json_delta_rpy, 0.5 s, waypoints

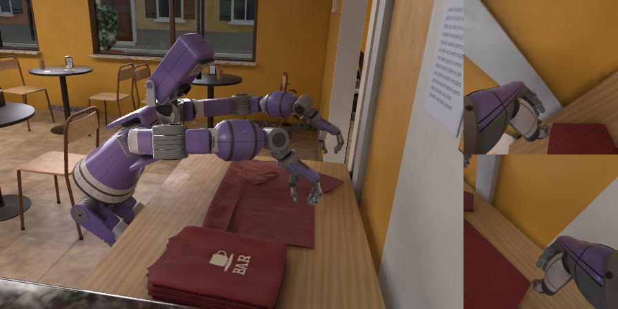R 661 -262 156, 0 0 -100, 99 17 0, 26, tips 15 27 124, 21 68 126, 4 68 125, -12 68 122. L 772 212 151, 14 0 -99, -99 1 -14, 26, tips 15 -26 124, 21 -67 125, 4 -67 125, -12 -68 122. Base. Camera 621 -1317 698, -16 92 -36, 98 18 3

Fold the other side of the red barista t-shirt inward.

{"right": {"position": {"x": -2.6, "y": 0.5, "z": 1.9}, "rotation": {"roll": 0.1, "pitch": -1.1, "yaw": -0.1}, "grip": 0.28, "thumb": {"thumb_x": -0.3, "thumb_y": -1.0, "thumb_z": 0.0}, "index": {"index_x": 0.0, "index_y": 0.2, "index_z": 0.1}, "middle": {"middle_x": 0.3, "middle_y": 0.6, "middle_z": 0.0}, "ring": {"ring_x": -0.5, "ring_y": 0.3, "ring_z": 0.0}}, "left": {"position": {"x": -2.7, "y": -0.1, "z": 1.7}, "rotation": {"roll": -0.1, "pitch": -0.2, "yaw": 0.0}, "thumb": {"thumb_x": -0.2, "thumb_y": 0.6, "thumb_z": 0.5}, "index": {"index_x": 0.1, "index_y": -0.7, "index_z": 0.1}, "middle": {"middle_x": 0.0, "middle_y": -0.8, "middle_z": 0.2}, "ring": {"ring_x": -0.4, "ring_y": 0.8, "ring_z": -0.1}}, "base": {"forward": 12.3, "left": 0.0, "turn_left": 0.0}}
